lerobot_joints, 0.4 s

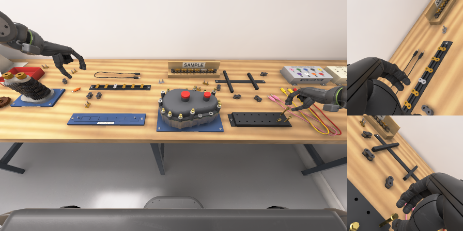R joints 118 98 -118 105 89 -47 -3, 470 -473 963, 11 3 -99, 98 17 12, 16, tips 12 25 104, 20 54 105, 5 53 105, -8 34 55, -18 33 50. L joints 110 73 -96 95 97 -65 0, 543 361 1071, 0 -1 -100, -92 39 0, 46, tips 13 -10 104, 20 -69 105, 5 -68 105, -8 -34 55, -18 -33 50. Torso joints 688. Base. Head 0 53. Camera 127 0 1350, 60 0 -80, 0 -100 0
{"right_j1.pos": 117.5, "right_j2.pos": 97.7, "right_j3.pos": -118.0, "right_j4.pos": 104.7, "right_j5.pos": 88.9, "right_j6.pos": -46.5, "right_j7.pos": -3.0, "right_grip.pos": 20, "right_thumb_x.pos": 12.4, "right_thumb_y.pos": 24.9, "right_thumb_z.pos": 104.3, "right_index_x.pos": 20.0, "right_index_y.pos": 53.9, "right_index_z.pos": 105.4, "right_middle_x.pos": 5.3, "right_middle_y.pos": 53.4, "right_middle_z.pos": 105.3, "right_ring_x.pos": -8.1, "right_ring_y.pos": 34.4, "right_ring_z.pos": 55.0, "right_little_x.pos": -18.1, "right_little_y.pos": 32.9, "right_little_z.pos": 50.0, "left_j1.pos": 109.8, "left_j2.pos": 72.7, "left_j3.pos": -96.4, "left_j4.pos": 95.0, "left_j5.pos": 97.4, "left_j6.pos": -64.8, "left_j7.pos": -0.1, "left_grip.pos": 57, "left_thumb_x.pos": 12.8, "left_thumb_y.pos": -9.8, "left_thumb_z.pos": 104.3, "left_index_x.pos": 20.3, "left_index_y.pos": -68.6, "left_index_z.pos": 105.3, "left_middle_x.pos": 5.0, "left_middle_y.pos": -68.5, "left_middle_z.pos": 105.1, "left_ring_x.pos": -8.0, "left_ring_y.pos": -33.5, "left_ring_z.pos": 55.4, "left_little_x.pos": -17.7, "left_little_y.pos": -32.5, "left_little_z.pos": 49.7, "t1.pos": 687.7, "forward.pos": 0.0, "left.pos": 0.0, "turn_left.pos": 0.0, "pan.pos": 0.1, "tilt.pos": 52.7}

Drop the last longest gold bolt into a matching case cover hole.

{"right_j1.pos": 116.6, "right_j2.pos": 97.7, "right_j3.pos": -118.8, "right_j4.pos": 104.9, "right_j5.pos": 88.1, "right_j6.pos": -44.6, "right_j7.pos": -2.8, "right_grip.pos": 20, "right_thumb_x.pos": 12.7, "right_thumb_y.pos": 25.5, "right_thumb_z.pos": 104.0, "right_index_x.pos": 20.1, "right_index_y.pos": 53.6, "right_index_z.pos": 105.9, "right_middle_x.pos": 5.4, "right_middle_y.pos": 54.3, "right_middle_z.pos": 106.0, "right_ring_x.pos": -8.2, "right_ring_y.pos": 34.3, "right_ring_z.pos": 54.5, "right_little_x.pos": -17.6, "right_little_y.pos": 32.2, "right_little_z.pos": 49.4, "left_j1.pos": 109.8, "left_j2.pos": 72.7, "left_j3.pos": -96.4, "left_j4.pos": 95.0, "left_j5.pos": 97.4, "left_j6.pos": -64.8, "left_j7.pos": -0.1, "left_grip.pos": 57, "left_thumb_x.pos": 12.4, "left_thumb_y.pos": -9.6, "left_thumb_z.pos": 104.2, "left_index_x.pos": 20.3, "left_index_y.pos": -68.7, "left_index_z.pos": 105.3, "left_middle_x.pos": 4.9, "left_middle_y.pos": -68.9, "left_middle_z.pos": 105.2, "left_ring_x.pos": -8.1, "left_ring_y.pos": -33.5, "left_ring_z.pos": 55.3, "left_little_x.pos": -17.6, "left_little_y.pos": -32.5, "left_little_z.pos": 49.8, "t1.pos": 687.7, "forward.pos": 0.0, "left.pos": 0.0, "turn_left.pos": 0.0, "pan.pos": 0.1, "tilt.pos": 52.7}
